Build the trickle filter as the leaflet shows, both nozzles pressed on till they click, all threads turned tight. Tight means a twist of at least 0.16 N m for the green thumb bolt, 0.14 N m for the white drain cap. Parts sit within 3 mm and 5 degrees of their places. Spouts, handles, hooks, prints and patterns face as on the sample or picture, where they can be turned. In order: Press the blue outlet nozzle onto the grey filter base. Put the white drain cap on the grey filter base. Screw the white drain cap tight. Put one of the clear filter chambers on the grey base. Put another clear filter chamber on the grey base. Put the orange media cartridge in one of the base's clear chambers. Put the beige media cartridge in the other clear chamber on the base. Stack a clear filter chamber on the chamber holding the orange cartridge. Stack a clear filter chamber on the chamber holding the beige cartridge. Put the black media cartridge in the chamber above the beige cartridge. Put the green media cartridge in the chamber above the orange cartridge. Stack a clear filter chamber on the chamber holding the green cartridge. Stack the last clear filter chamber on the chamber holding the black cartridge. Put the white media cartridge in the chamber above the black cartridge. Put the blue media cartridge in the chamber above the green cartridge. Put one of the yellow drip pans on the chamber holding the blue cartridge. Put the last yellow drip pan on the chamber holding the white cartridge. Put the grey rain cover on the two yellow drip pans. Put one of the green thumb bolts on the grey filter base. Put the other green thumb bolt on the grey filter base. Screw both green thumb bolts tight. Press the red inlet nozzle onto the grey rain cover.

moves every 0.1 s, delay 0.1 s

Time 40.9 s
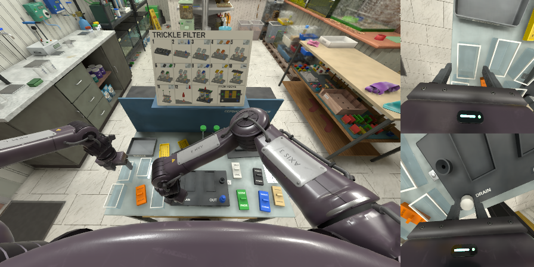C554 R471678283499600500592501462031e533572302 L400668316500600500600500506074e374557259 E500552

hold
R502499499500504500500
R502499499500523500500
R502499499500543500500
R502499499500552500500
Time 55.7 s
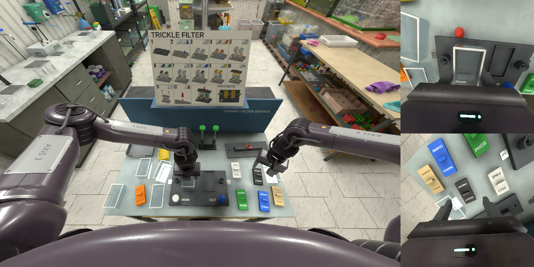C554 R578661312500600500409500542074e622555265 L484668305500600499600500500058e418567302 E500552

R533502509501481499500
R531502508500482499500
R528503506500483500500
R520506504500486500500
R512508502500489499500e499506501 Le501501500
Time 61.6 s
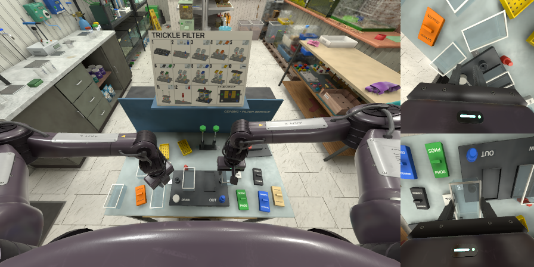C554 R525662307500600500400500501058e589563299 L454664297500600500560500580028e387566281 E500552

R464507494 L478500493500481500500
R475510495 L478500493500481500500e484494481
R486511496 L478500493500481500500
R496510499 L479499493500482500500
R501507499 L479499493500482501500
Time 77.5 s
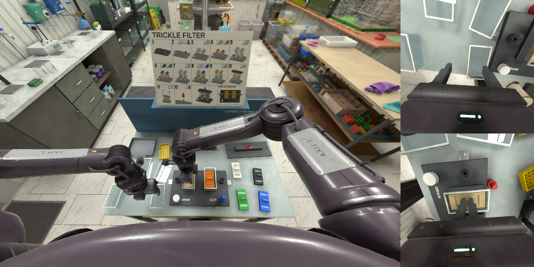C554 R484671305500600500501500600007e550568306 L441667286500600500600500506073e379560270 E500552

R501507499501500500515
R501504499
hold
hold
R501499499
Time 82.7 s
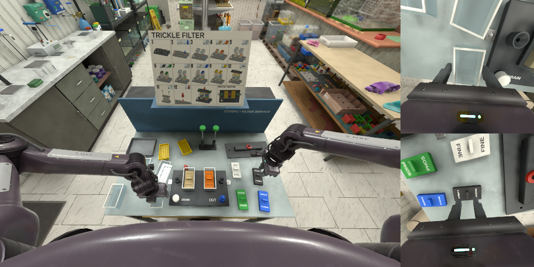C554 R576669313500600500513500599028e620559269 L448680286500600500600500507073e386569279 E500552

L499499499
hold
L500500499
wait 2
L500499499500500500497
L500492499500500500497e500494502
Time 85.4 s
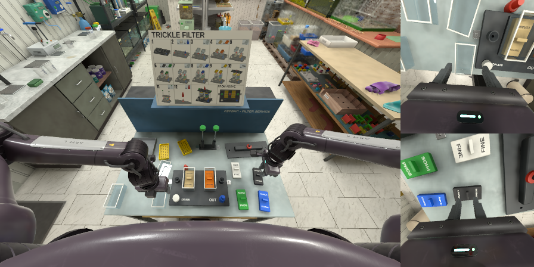C554 R576668313500600500513500599028e621558269 L451665287500600500600500500073e385562280 E500552

L497509499
L500505500
hold
hold
hold
hold
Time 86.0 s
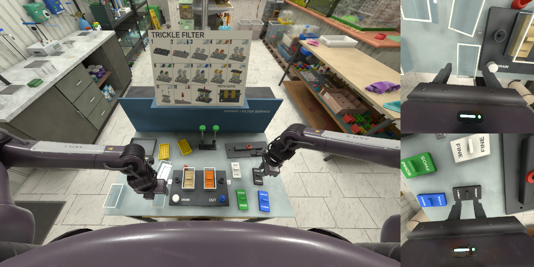C554 R576669313500600500513500599028e620558269 L450667286500600500600500500073e385563279 E500552

hold
L500507499
L500514499
L500517498
L500517499e508506506
L499517499e507506505
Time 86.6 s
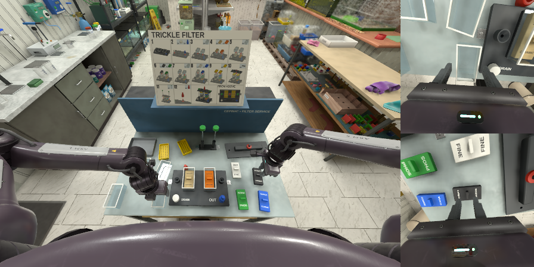C554 R576669313500600500513500599028e620558269 L450673286500600500600500500073e386566281 E500552

L499515499
L500511498
L500507499
hold
hold
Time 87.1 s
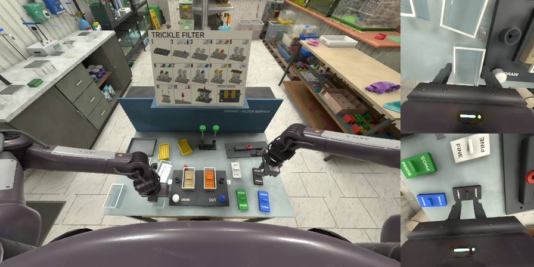C554 R576669313500600500513500599028e620558269 L450680286500600500600500500073e388569282 E500552

L499500499500500500481
hold
hold
hold
hold
hold
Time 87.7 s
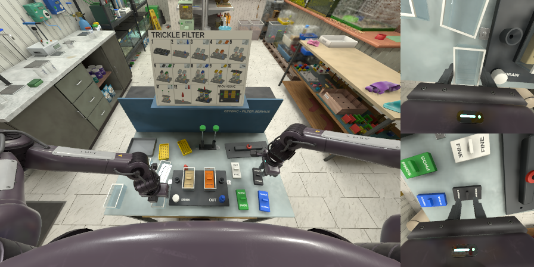C554 R576669313500600500513500599028e620558269 L450680286500600500600500500058e388569281 E500552

L500498499
L500489499500500500496
L500478499
L500466499
L501460501
L506464510
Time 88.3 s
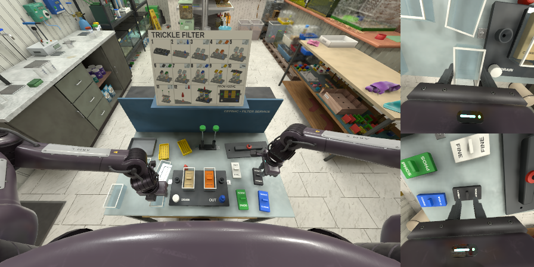C554 R576669313500600500513500599028e620558269 L450669286500600500600500500058e385562279 E500552

L514473518
L528483519e528492528
L540490516e540496535
L547493513
L550494510500501500500
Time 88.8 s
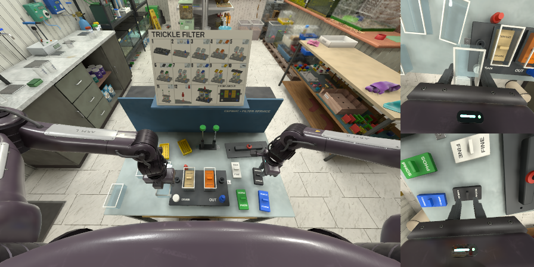C554 R576668313500600500513500599028e620558269 L465658295500600500600500500058e400559294 E500552

L551494508
L550493509e552494523
L549494510e554487519
L548494510
L545494509
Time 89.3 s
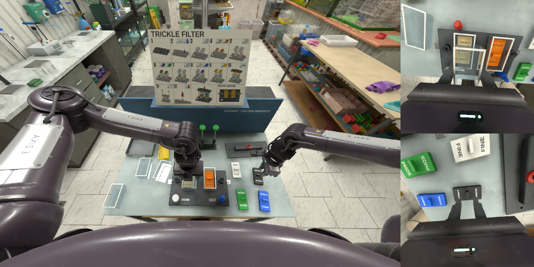C554 R576668313499600500513500599028e620558268 L492654301499600499600501499058e428555305 E500552

L539496507
L528501505
L519506503
L509508501
L501508500
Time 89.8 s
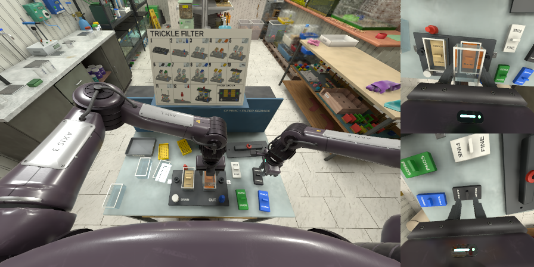C554 R575668313499600500513500599028e620558268 L509655305500600499600500499058e442558307 E500552

hold
hold
L499499499
hold
hold
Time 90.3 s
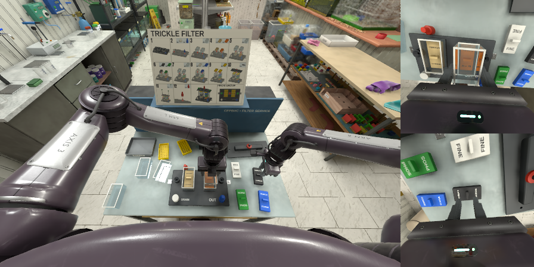C554 R575668313500600500513500599028e620558268 L510656305500600500600500499058e442559307 E500552

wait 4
L498499498
hold
hold
hold
L499503500
L499507500501499500500
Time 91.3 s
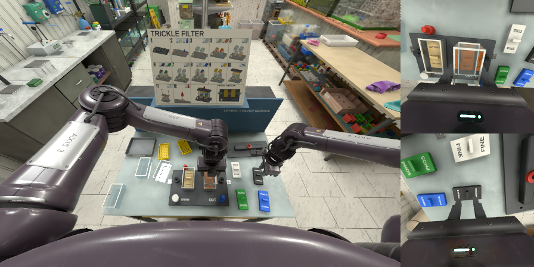C554 R575668313500600500513500599028e620558268 L509656305500600500600500499058e442559307 E500552

L499509499
L499508499
L499507499
L499506499
hold
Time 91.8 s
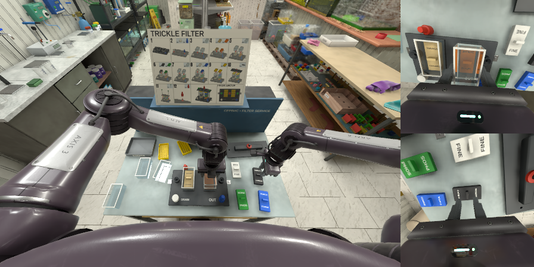C554 R575668313500600500513500599028e620558268 L509661305500600500600500500058e442562306 E500552

hold
hold
L499500499500500500512
hold
hold
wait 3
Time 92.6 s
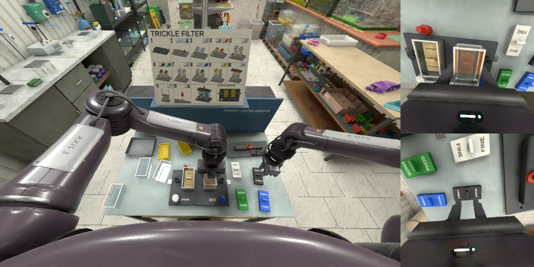C554 R575668313500600500513500599028e620558268 L509662305500600500600500500070e442562306 E500552

L498494498
L498483498
L497475499500501500500
L493474500e494480501
L482480503500502500504e484479500
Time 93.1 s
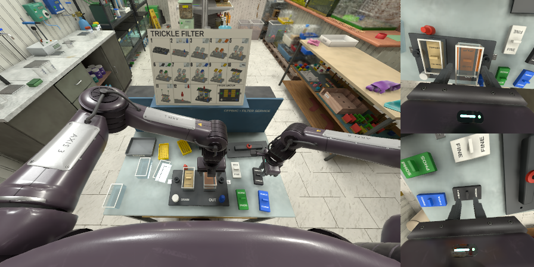C554 R575668313499600500513500599028e620558268 L509654305500600500600500499070e440556307 E500552

L466489506500504500500
L454497508500505500500
L448501509500505500500
L446504509500505500500
L447508510500505500500
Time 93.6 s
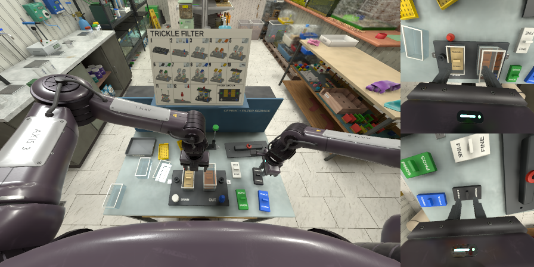C554 R575667313500600500513500599028e620558268 L487651309500600500600500491074e418551302 E500552

L448511510500505500500e460498483
L449514509500505500500e464498482
L450515509500505500500
L452515509500504500500
L459515507500504500500
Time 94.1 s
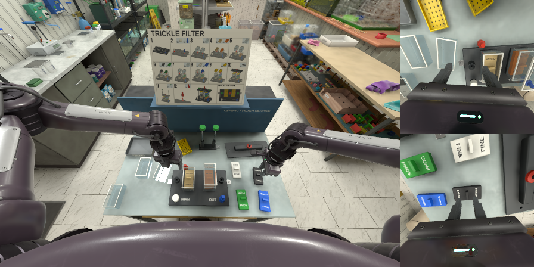C554 R576668313499600500513500599028e620558268 L459658315500600500598500482074e397551292 E500552

L469515505500504500500
L481514503
R500499499 L492511501501501501500
L498507500
hold
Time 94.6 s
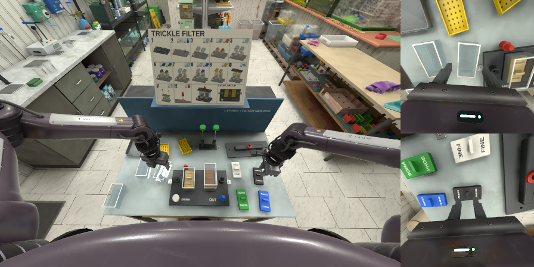C554 R576667313500600500513500599028e621558268 L448666318500600501597500477074e394554289 E500552

hold
hold
hold
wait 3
L501499499
hold
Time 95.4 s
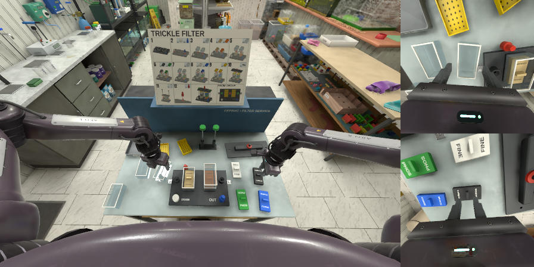C554 R576667313500600500513500599028e621558268 L448666318500600501597501477074e394554289 E500552

hold
hold
L499508499
L499516499499500499500
L500518499
L500517499
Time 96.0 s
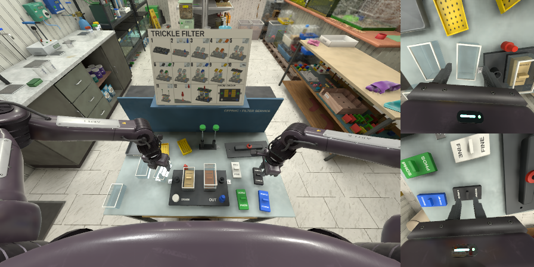C554 R576667313500600500513500599028e620558268 L448670318500600500597500477074e395557290 E500552

L500517499500501500500
L499516498e503515501
L499511498e500516498
L499506499e499510498
L499503499e501505500
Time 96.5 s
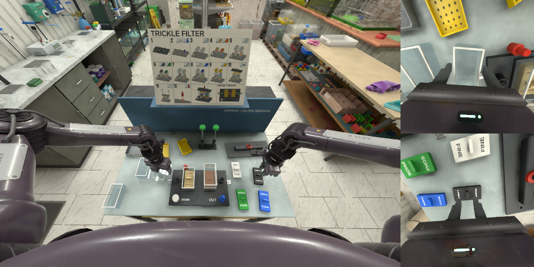C554 R576668313500600500513500599028e620558268 L448679317500600499597500476074e396564290 E500552

Le500502500
hold
L500499499500500500481
hold
hold
hold
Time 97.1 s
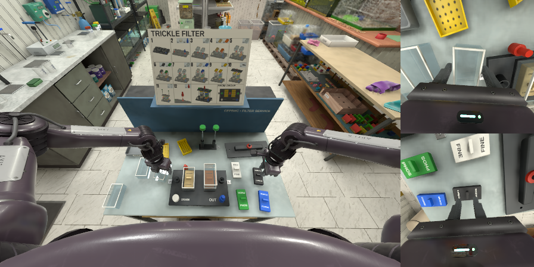C554 R576667313500600500513500599028e620558268 L448679317500600499597500476068e395564290 E500552

hold
hold
L499498499
L500489499500499500496
L502478499500498500500
L509467496500496500500
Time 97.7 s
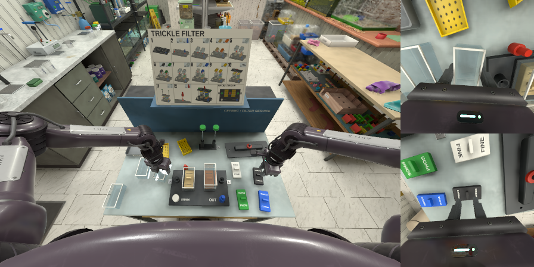C554 R576667313500600500513500599028e621558268 L448676317500600499597500477058e394562289 E500552

L518461492500494500500
L529462488500494500500
L538468486500494500500
L542473485500494501500
L543478484500494500500e530493521
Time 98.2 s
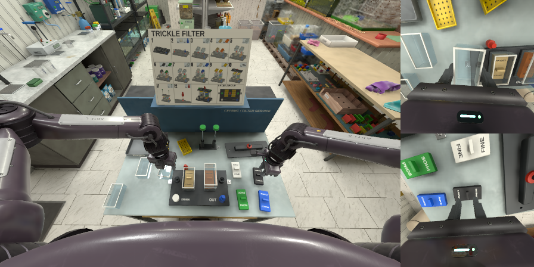C554 R576667313500600500513500599028e621558268 L463657313500600500599500488058e401556294 E500552

L541485484500494500500
L537493485500495500500
L528502488500496500500
L518508493500496499500
L508510496
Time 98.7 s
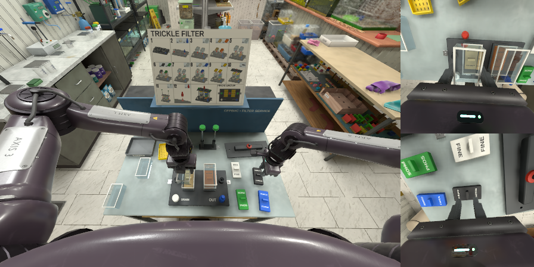C554 R575668313499600500513500599028e620558268 L482653305500600500600500498058e415558302 E500552

L501508498500499500500
L499505499
L499501499
hold
hold
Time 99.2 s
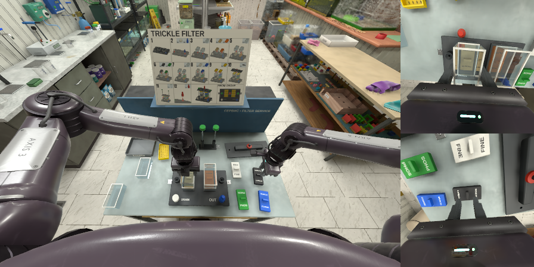C554 R576667313500600500513500599028e620558268 L484656305500600500600500499058e416559302 E500552

hold
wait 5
L498499498
hold
hold
hold
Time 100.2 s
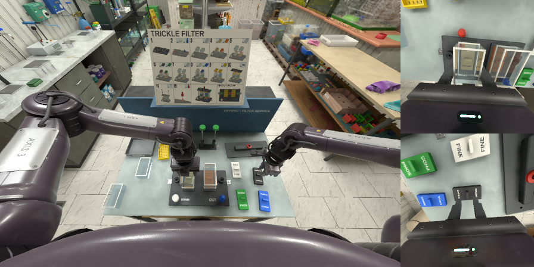C554 R576667313500600500513500599028e620558268 L483656305500600500600500499058e416559302 E500552

R500510499 L500504499
R501520499 L500508499
R500523498 L499509499
R500522499 L499508500
R500517499 L499507499500500499500
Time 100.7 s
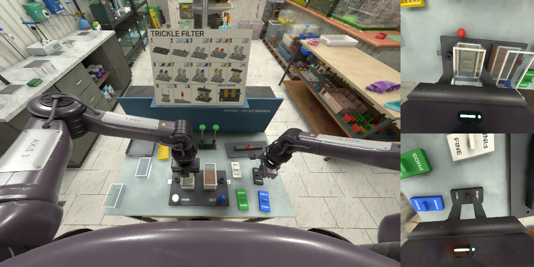C554 R576677313500600500513500599028e618562271 L484660305500600500600500499058e416561302 E500552

R499510498 L499506498
hold
R499500499 L499501499
hold
hold
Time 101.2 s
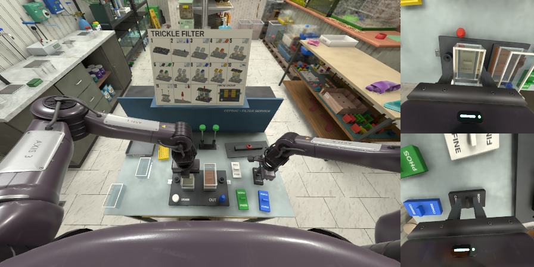C554 R576680313500600500513500599028e618563272 L484662305501600499600499499058e416562302 E500552

R499499500500500499472 L499500499500500500512
hold
hold
hold
hold
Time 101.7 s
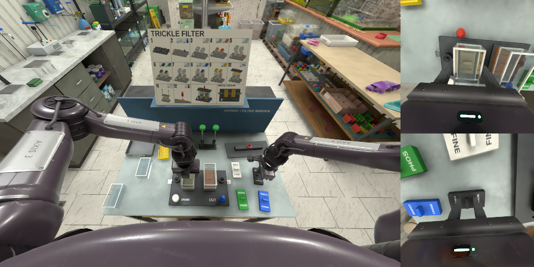C554 R576680313500600500513500599020e617563272 L484662305500600499600500499070e416562302 E500552

hold
L499500499
hold
R499497499 L499498499
R499489498 L499488499
R497478498 L498478499
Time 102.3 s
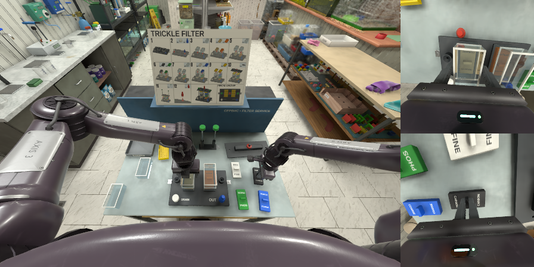C554 R576679312500600500513500599007e618562271 L484661305500600499600500499070e416561302 E500552

R489467498500499500500 L495474500e494482499
R480461497500498500500e499486503 L488476502500500500504e489479497
R469463497500498500500e494487511 L473485506500499500500e477483490
R460468496e488490519 L458494510e466490483
R455471496500498500500 L450500512e461495478
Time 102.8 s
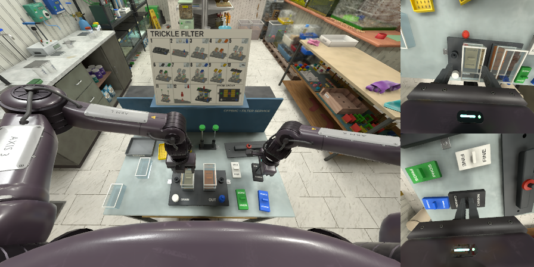C554 R565662312500600500511500599007e616556274 L475651307500600499600500500073e405553297 E500552

R454473497500498500500 L447503513e462498475
R454477495500498500500 L448507513e465499474
R453480495 L449510513e471501475
R451484495500498500500 L449512513e475502476
R450486495e459487533 L450514513e478504478
